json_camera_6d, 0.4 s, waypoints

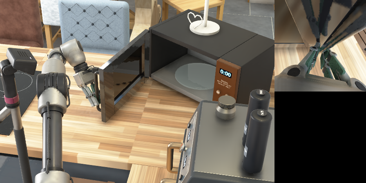R -179 42 2006, 41 91 9, -72 38 -58, 13. Camera 1249, 0 -83 -56
{"arm": {"position": [-0.179, 0.042, 2.006], "rotation": [0.561, -0.176, -0.809, -0.718, 0.383, -0.581], "gripper": 0.013}}

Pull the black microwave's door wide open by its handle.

{"arm": {"position": [-0.235, 0.018, 2.041], "rotation": [0.711, -0.282, -0.644, -0.471, 0.490, -0.734], "gripper": 0.000}}
